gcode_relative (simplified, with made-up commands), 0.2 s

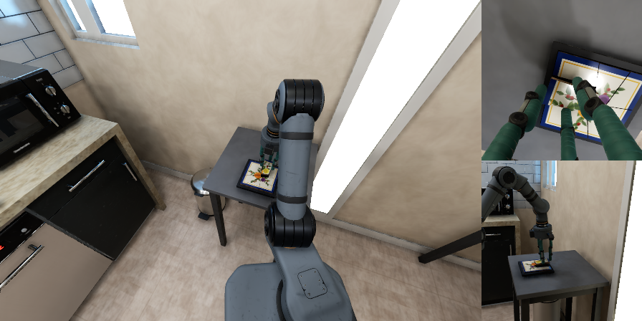R 595 -1 887, 10 0 -100, -82 -56 -8, 45. Base. Camera 20 163 1547, 67 -4 -74, -6 -100 0

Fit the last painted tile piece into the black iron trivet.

G91 G1 X3.2 Y2.8 Z-8.8 A0.1 B4.0 C3.9 S39.5
